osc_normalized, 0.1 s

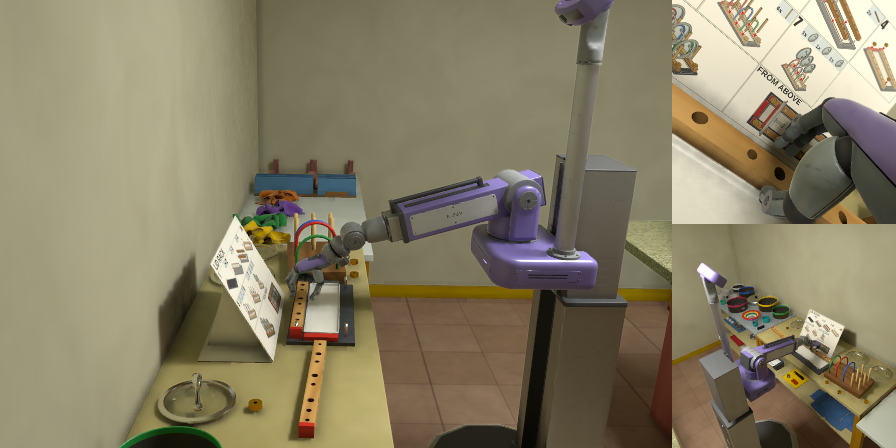R 672 59 904, 17 0 -99, 98 -4 17, 43, tips 15 18 122, 24 76 123, 7 76 123, -8 32 78, -18 32 70. Base. Camera 635 1809 1659, -3 -96 -29, -100 3 2

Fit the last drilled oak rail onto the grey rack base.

[-0.003, 0.018, 0.010, 0.000, 0.000, 0.000, 0.02, 0.000, 0.000, 0.000, 0.000, 0.000, 0.000, 0.000, 0.000, 0.000, 0.000, 0.000, 0.000, 0.000, 0.000, 0.000, 0.000, 0.000, 0.000]
